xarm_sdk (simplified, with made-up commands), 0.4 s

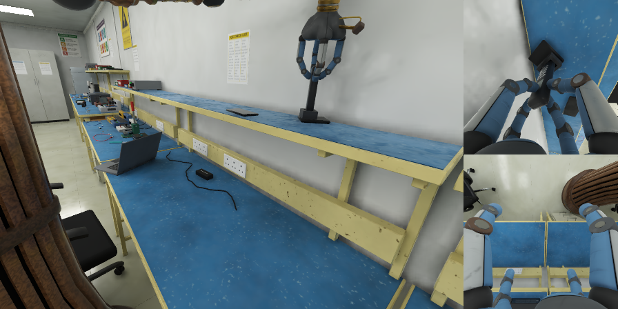R 574 -365 669, 0 0 -100, 0 100 0, 195, tips 0 -110 179, 109 0 179, 0 109 179, -109 0 179. L 750 479 616, 3 29 -96, -8 -95 -29, 42, tips 0 31 176, 19 0 178, 0 -31 176, -17 0 178. Camera 565 -315 598, -11 93 -35, 99 13 3
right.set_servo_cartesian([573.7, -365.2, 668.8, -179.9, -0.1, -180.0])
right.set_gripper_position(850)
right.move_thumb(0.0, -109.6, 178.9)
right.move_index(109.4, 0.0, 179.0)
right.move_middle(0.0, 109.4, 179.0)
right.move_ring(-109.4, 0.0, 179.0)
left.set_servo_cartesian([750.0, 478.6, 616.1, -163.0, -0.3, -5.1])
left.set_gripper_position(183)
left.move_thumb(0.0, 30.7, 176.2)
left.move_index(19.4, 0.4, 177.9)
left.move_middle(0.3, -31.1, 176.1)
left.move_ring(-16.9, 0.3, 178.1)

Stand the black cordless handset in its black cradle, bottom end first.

right.set_servo_cartesian([573.6, -365.0, 668.9, -179.9, -0.1, -180.0])
left.set_servo_cartesian([749.0, 478.7, 606.2, -163.0, -0.3, -5.1])
left.set_gripper_position(117)
left.move_thumb(0.0, 6.1, 161.6)
left.move_index(-20.8, 0.5, 146.8)
left.move_middle(-0.5, 2.3, 157.2)
left.move_ring(27.9, 0.4, 138.3)
